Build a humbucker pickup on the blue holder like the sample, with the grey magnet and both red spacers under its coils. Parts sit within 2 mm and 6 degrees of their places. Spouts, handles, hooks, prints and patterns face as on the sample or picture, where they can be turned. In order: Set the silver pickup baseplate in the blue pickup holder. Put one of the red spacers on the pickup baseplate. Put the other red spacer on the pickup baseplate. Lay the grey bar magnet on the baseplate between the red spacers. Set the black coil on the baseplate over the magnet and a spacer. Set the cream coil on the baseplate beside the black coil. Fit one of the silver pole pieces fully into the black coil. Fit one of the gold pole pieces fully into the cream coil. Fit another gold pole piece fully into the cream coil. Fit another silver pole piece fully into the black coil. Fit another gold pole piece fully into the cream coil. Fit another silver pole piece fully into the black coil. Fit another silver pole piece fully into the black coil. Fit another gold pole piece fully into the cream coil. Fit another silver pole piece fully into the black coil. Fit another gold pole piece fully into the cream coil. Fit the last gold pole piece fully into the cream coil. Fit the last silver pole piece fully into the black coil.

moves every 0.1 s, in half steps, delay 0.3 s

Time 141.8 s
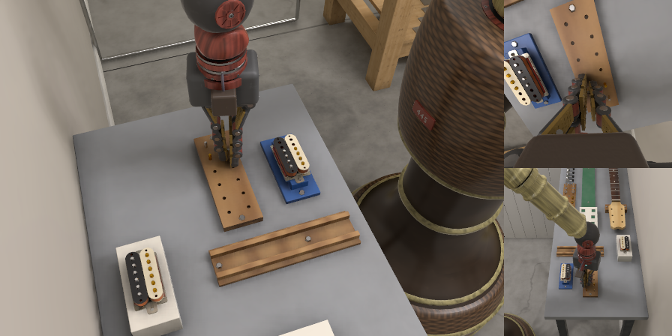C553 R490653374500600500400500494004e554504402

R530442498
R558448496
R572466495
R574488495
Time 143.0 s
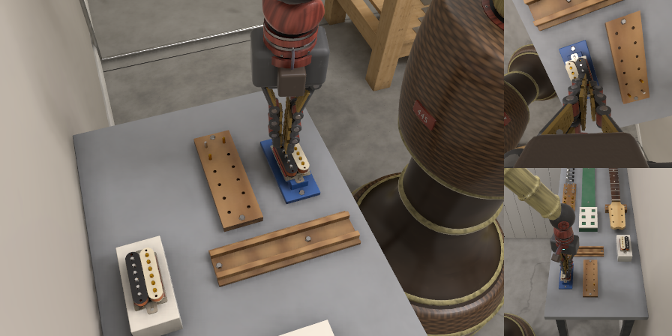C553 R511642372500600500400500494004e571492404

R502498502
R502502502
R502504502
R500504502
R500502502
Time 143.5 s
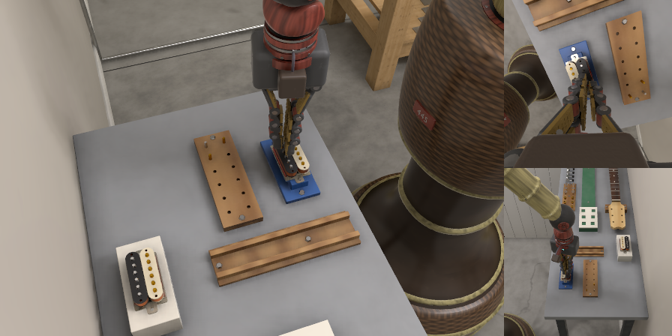C553 R511643372500600500400500494004e570493404

R500502504
R502502504
R502504504
R504506504
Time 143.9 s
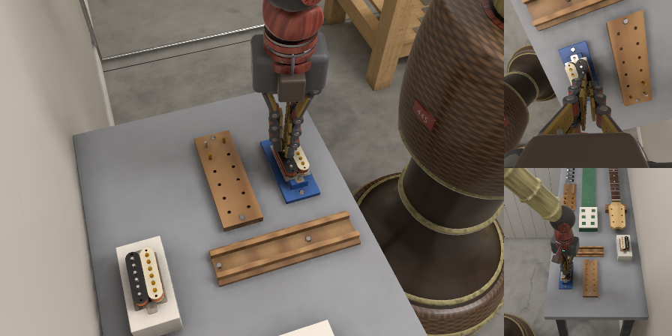C553 R511644372500600500400500494004e570493403

R504508504
hold
hold
hold
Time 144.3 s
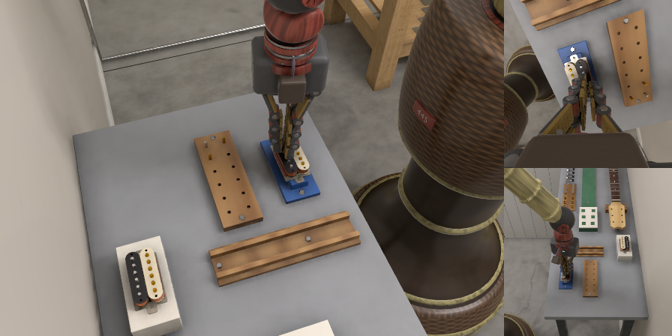C553 R511645372500600500400500494003e569494403

R502500502500500500510
R502498502500500500505
R502496502
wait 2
R500496504498498500500
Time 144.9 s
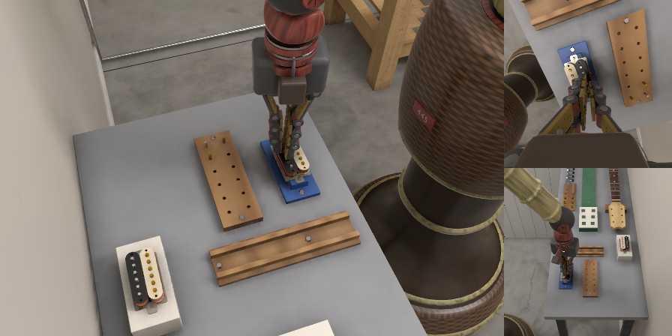C553 R511645372499600500400499494003e569494403

R502492504496486498500
R502486504492472499500
R502482506490466499500
R502482506490468499500
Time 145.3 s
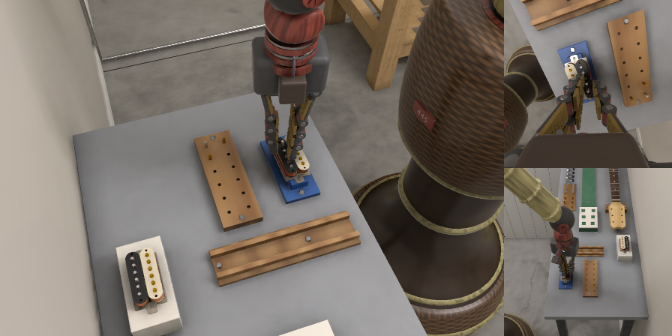C553 R511645372499600500400499494014e569494403

R502488504494478498500
hold
hold
hold
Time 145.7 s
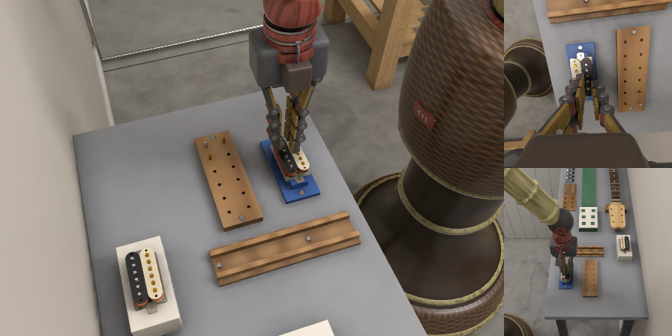C553 R512642372501600494404500473011e571492406

R500496502500500500489
hold
hold
hold
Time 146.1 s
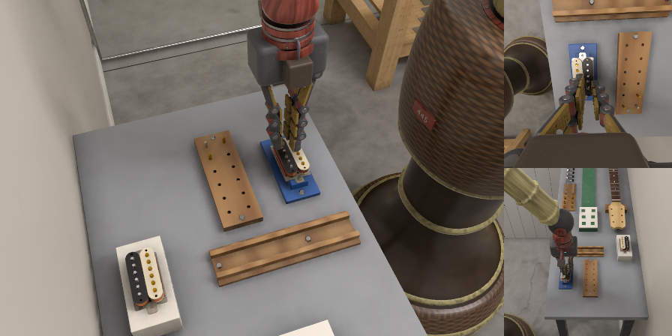C553 R512642372502600493405500469011e570492407

hold
hold
hold
hold
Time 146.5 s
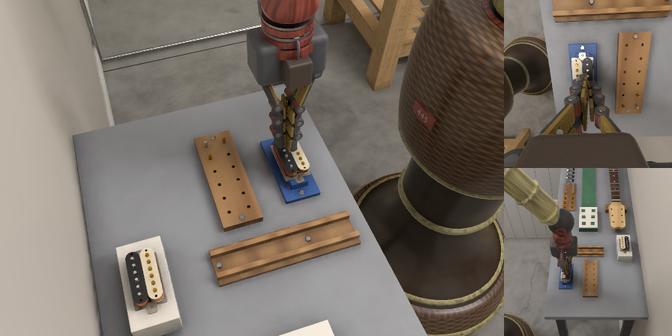C553 R512642372502600493405500469000e570492407

R502498504
R502500504
R502504502
R502508502
R502514504
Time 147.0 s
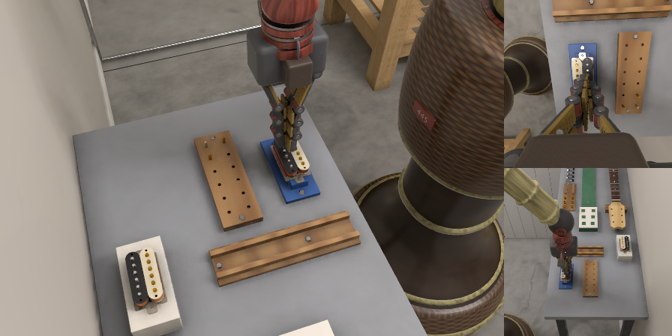C553 R512642372502600493405500469000e570492407

R504520504
R504524504
R504522504
R504518504
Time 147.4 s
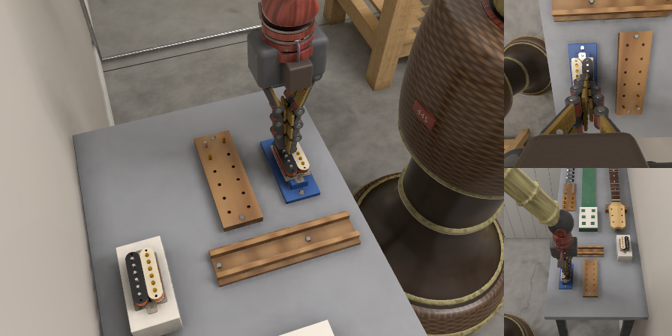C553 R512643372502600493405499469000e570493406

hold
hold
R504500504500500498510
R498488502500502498507
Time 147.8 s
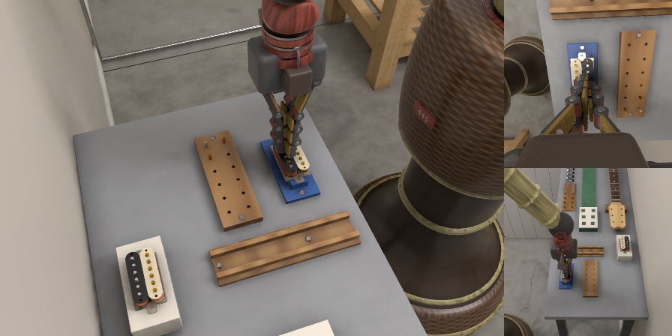C553 R512646372502600493405499469000e568494406

R482468501500506500500
R460452503502510502500
R432460502504516502500
R414484502506520502500
